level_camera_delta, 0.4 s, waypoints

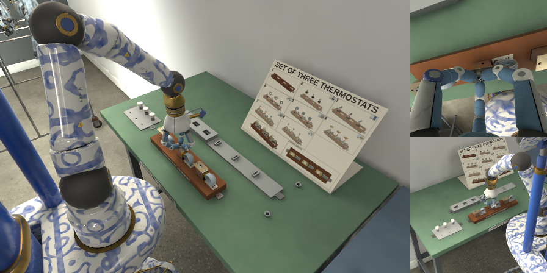R -99 645 706, 1 100 0, -12 0 -99, 12, tips 0 -14 132, 14 6 132, -9 8 131. Base. Camera 1559, -1 65 76, 100 2 0

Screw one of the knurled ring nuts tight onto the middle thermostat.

R500500500500500500503t500498500i501501500m498501500 B500500500
